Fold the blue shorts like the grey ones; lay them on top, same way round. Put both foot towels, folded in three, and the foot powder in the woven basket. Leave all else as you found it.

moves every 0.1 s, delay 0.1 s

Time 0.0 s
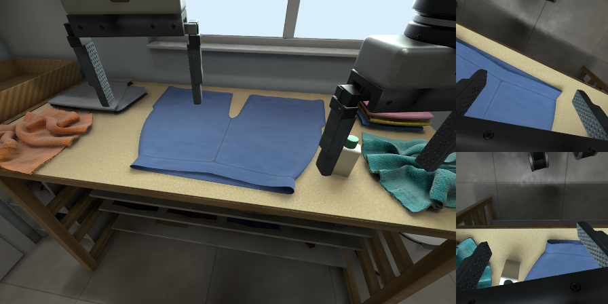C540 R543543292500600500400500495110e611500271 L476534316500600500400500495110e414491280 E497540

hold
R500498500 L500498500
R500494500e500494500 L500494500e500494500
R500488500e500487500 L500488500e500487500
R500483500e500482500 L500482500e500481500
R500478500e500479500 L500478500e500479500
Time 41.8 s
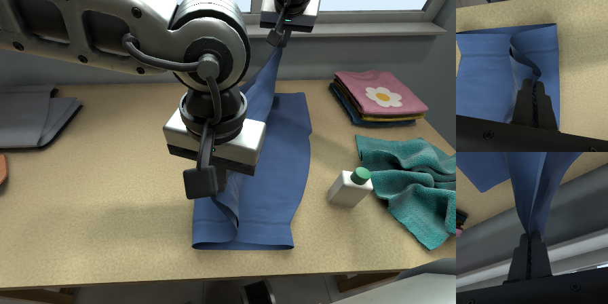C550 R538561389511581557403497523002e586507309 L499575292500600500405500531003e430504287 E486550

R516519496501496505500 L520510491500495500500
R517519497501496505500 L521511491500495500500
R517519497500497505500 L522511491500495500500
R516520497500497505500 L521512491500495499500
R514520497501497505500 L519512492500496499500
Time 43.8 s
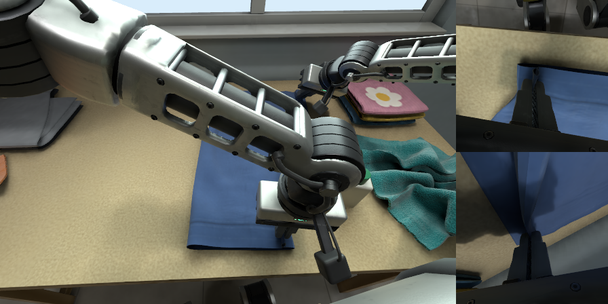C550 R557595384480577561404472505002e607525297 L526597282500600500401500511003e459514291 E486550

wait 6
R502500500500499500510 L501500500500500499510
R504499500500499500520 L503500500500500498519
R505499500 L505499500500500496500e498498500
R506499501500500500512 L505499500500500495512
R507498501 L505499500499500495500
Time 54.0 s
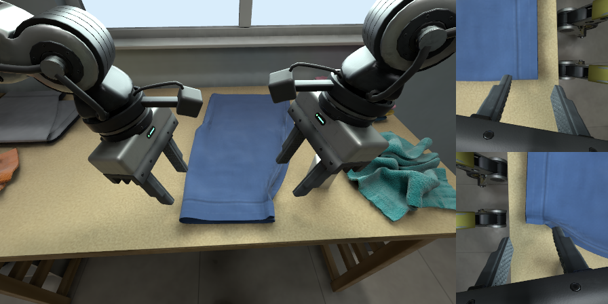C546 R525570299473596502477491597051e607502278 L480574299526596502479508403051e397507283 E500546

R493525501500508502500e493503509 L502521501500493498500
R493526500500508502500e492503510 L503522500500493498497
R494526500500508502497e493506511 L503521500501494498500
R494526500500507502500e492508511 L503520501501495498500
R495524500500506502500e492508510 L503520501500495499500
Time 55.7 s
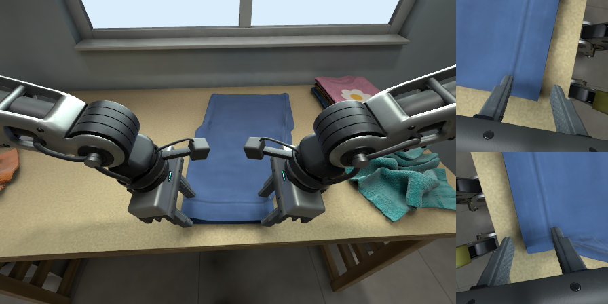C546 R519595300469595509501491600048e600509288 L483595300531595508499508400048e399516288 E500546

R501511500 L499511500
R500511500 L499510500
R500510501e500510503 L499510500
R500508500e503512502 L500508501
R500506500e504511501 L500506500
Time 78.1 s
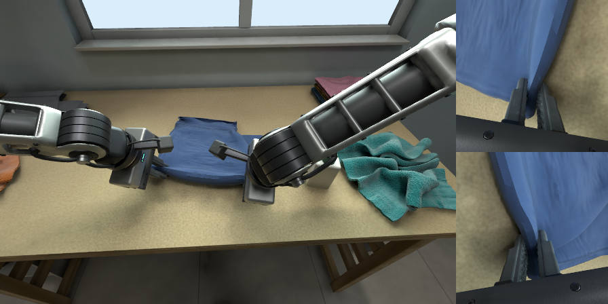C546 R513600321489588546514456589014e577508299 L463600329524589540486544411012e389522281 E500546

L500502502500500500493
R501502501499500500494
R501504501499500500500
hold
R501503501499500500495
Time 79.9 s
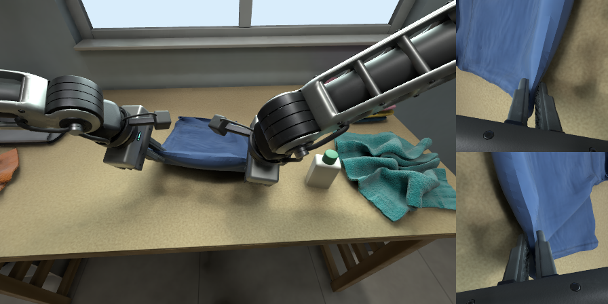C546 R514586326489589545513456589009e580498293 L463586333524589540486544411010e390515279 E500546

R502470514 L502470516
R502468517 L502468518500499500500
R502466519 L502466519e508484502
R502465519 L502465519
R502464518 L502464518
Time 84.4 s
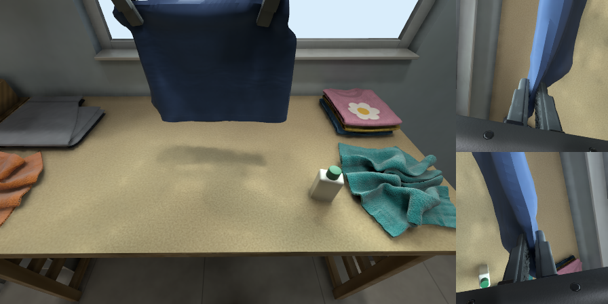C546 R516525346484589544504456590009e583484283 L465525349519588542495544410010e401492276 E500546

L499500500500499500500 B500500547
B500500552
B500500558
L499499499500500500495 B500500563
B500500567
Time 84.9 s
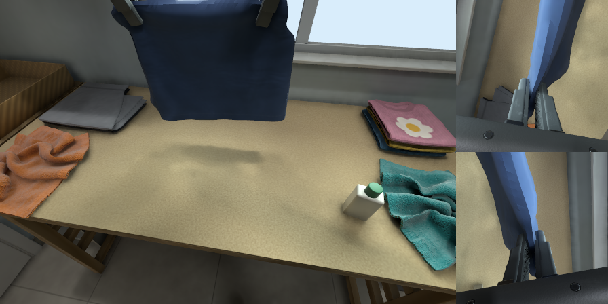C546 R515525346484589544504456590009e582484284 L465525349519589542496544410009e400492275 E500546

B500500571
R500499499 B500500575
B500500579
B500500581
B500500583
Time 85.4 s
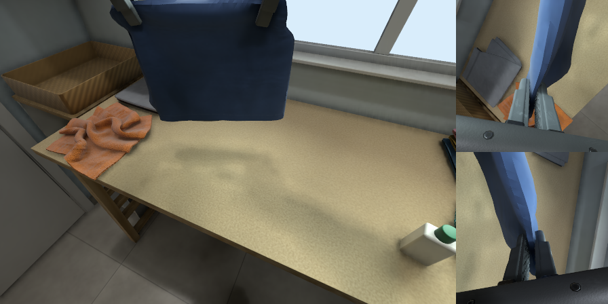C546 R515525346484589544504456590009e581484284 L464525348519589542496544410008e400492274 E500546

R500499500 B500500584
B500500586
B500500586
B500500585
B500500584
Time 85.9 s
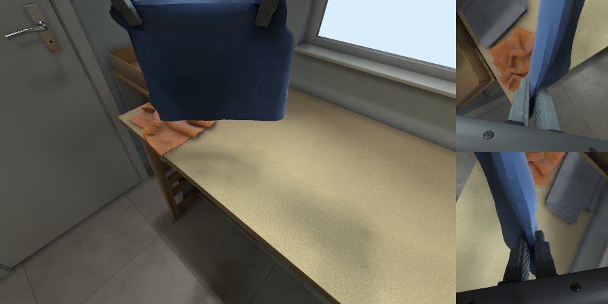C546 R515525346484589544504456590008e581484284 L464525348519588542496544410008e400492274 E500546

B500500583
B500500581
B500500578
B500500575
B500500571
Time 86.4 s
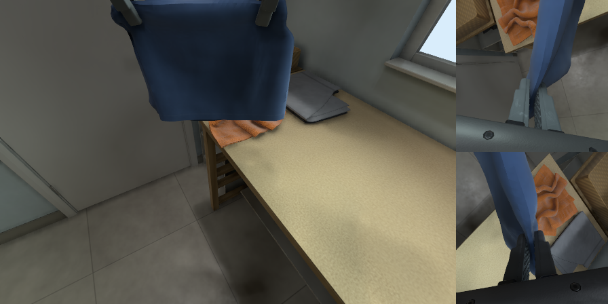C546 R515525346484589544504456590008e581484284 L464525348519588542496544410008e400492275 E500546

B500500567
B500500562
B500500558
B500500552
R501500500 B500500546
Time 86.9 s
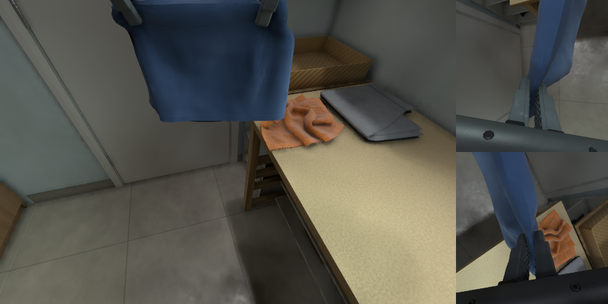C546 R515525346484589544504456590008e582484283 L464525348519588542496544410008e401492276 E500546

L501499500 B500500540
B500500533
B500500527
R501499499 L500500500 B500500520
B500500513
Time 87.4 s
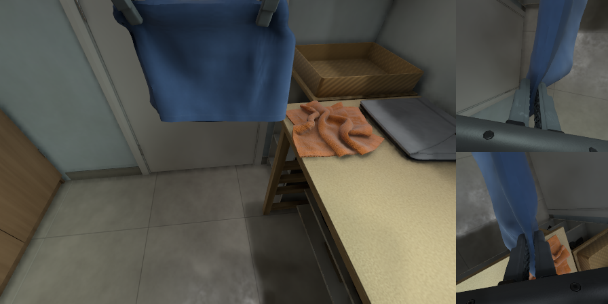C546 R516525346484589544504456590008e583484282 L465525349519589542496544410008e402492278 E500546

R502499500 L501500500
B505500501
R501500500 B516500500
B531500501
B544500501
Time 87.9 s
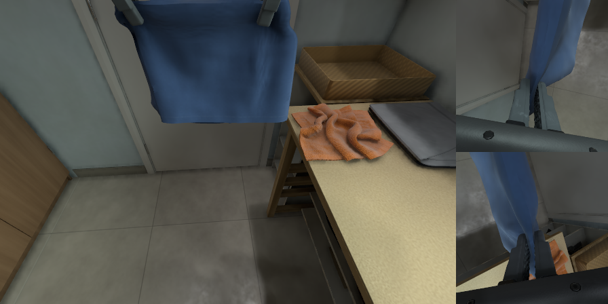C546 R516525346484588544504456590008e584484284 L465525349519588543496544410008e402492281 E500546

B553500500
B559500500
B562500501
B563500501
B559500501
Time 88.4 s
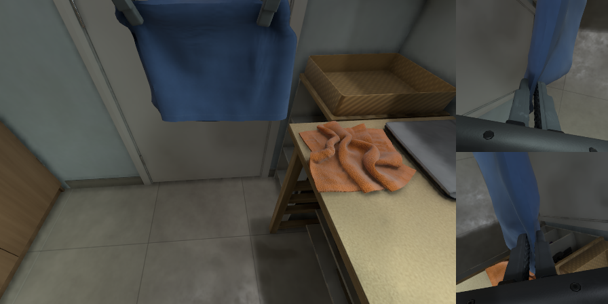C546 R516525346484589544504456590008e584484285 L465525349519589542496544410008e402492281 E500546

B552500500
B542500500
B531500500
B517500501
B505500499
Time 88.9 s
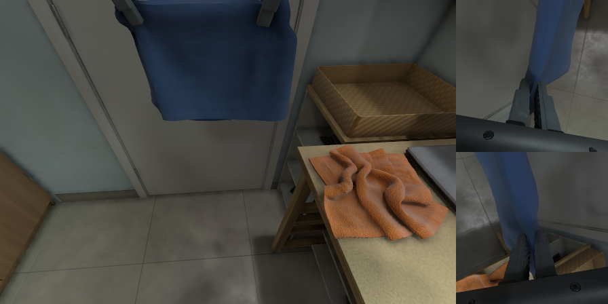C546 R516525346484589543504457590008e584484281 L465525349519589542496543410008e402492277 E500546

B500500494
B501500486
B504500479
B507500471
L501499500 B508500464
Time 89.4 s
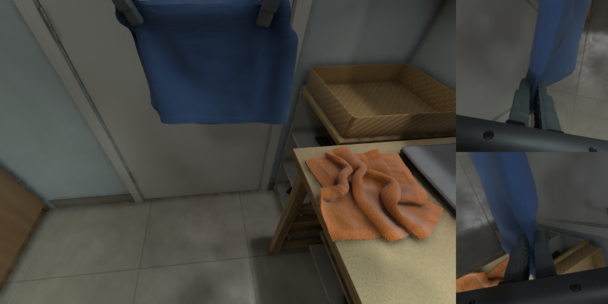C546 R516525346484589544504456590008e584484281 L465525349519589542496544410008e403492279 E500546

B509499457
R502500500 L501500500 B510499451
B511499445
L500500500500501500500 B512500439
R500499499500501499500 L500499500 B514500434
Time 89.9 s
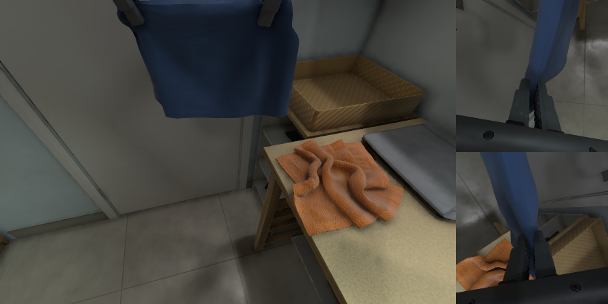C546 R516525346484589544504456590008e584484282 L465525349519589542496544410008e402492278 E500546

B515499429
B515499425
R502500500 L501500500 B515499422
B516499419
B516498417
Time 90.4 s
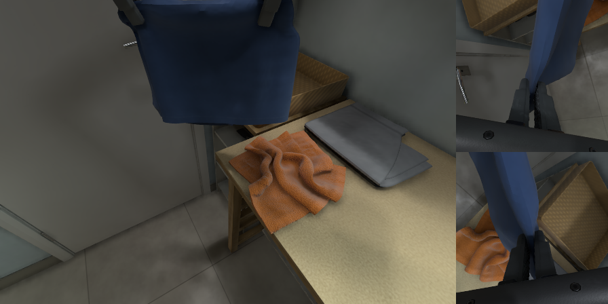C546 R516525346485589544504456590008e586484280 L465525349519589542496544410008e405492282 E500546

B517498416
L501499499 B517499415
B517499415
B516499416
B516499418
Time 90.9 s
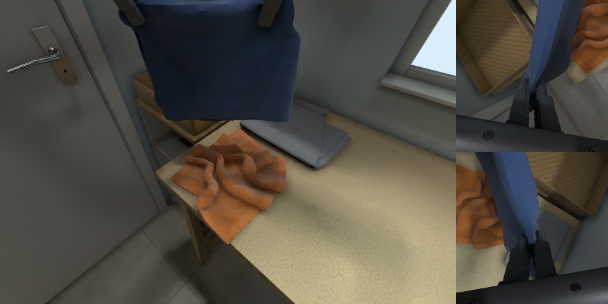C546 R516525346485589544504456590008e586484280 L466525349519589542496544410008e405492282 E500546

B516499420
B516499422
B515499426
B514499430
B513499435
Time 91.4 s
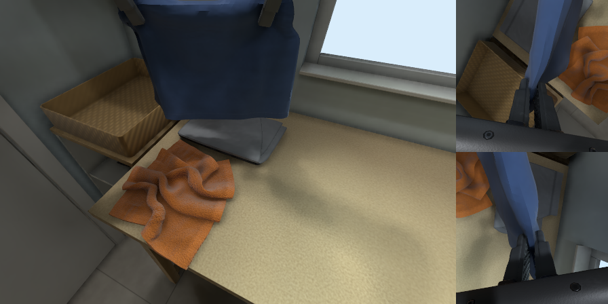C546 R516525346485589544504456590008e584484281 L466525349519589542496544410008e403492278 E500546

B512499440
L499499500 B511499446
R499499500 B509499452
B508500458
B507500465
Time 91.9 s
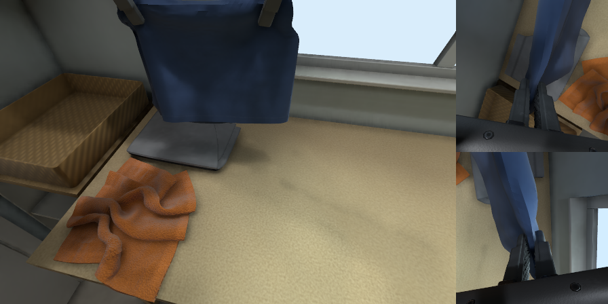C546 R516525346485589544504456590008e583484282 L465525349519589542496544410008e402492278 E500546

L499500499 B506500472
B504500480
L499499499 B502500488
R499499499 L498499499
hold
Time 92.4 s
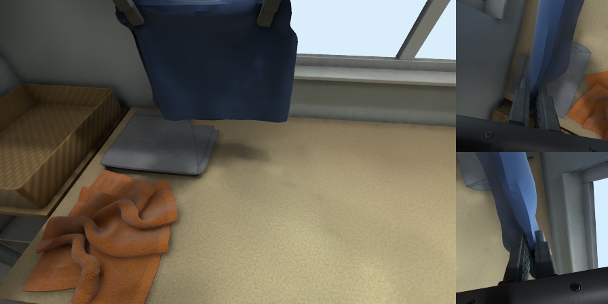C546 R516525346485589544504456590008e583484282 L465525349519589542496544410008e402492278 E500546

L500500500500500500500
R500500500
hold
hold
hold
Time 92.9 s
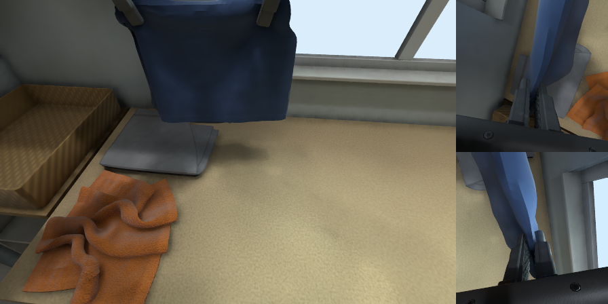C546 R516525346485589544504456590008e583484282 L465525349520589542496544410008e402492278 E500546

L500500500500500500500
E510498
E535492
E565484
E586479
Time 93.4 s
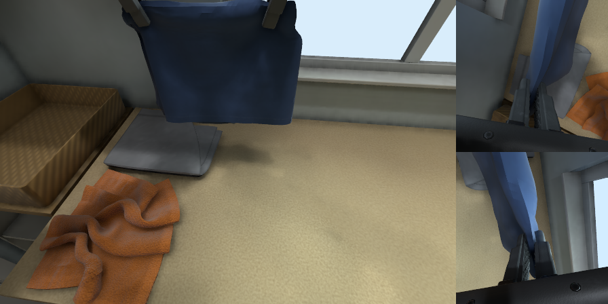C545 R529526343490589545515456589008e589484272 L479526352524589540486544411008e409492289 E507544

E586479
E564485
hold
hold
hold
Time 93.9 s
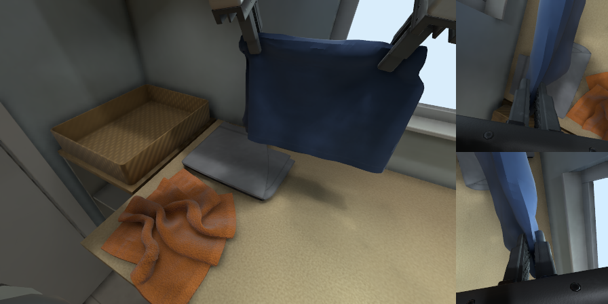C540 R563527329505589546541456580008e597486242 L518527352535589530459544420008e431494314 E524540

hold
hold
hold
hold
hold
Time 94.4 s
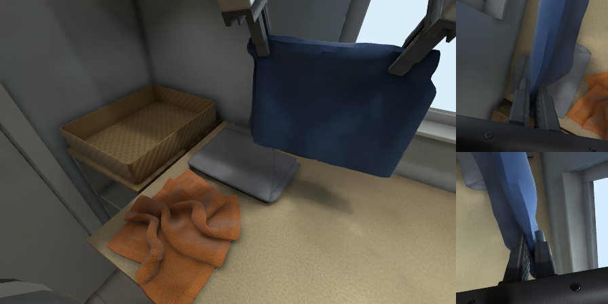C540 R564527328505589546542456580008e598486241 L519527352535589530459544420008e432494314 E525540

hold
hold
hold
hold
hold
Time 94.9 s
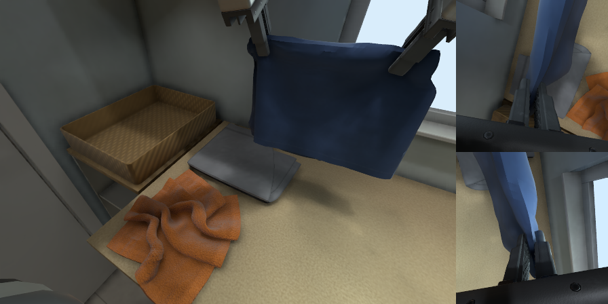C540 R564527328505589546542456580008e598486241 L519527352535589530459544420008e432494314 E525540

hold
hold
hold
hold
hold
